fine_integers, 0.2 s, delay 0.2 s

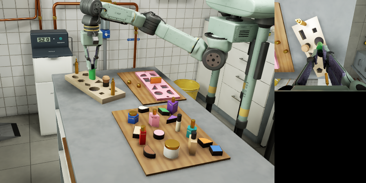R 816 -57 135, 0 0 -100, 100 1 0, 13. Base. Camera 1038 1103 545, -32 -85 -41, -94 33 5
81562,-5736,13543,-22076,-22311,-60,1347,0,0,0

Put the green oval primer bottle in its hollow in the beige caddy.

85099,-15336,12871,-20614,-23696,-63,679,5,1,0
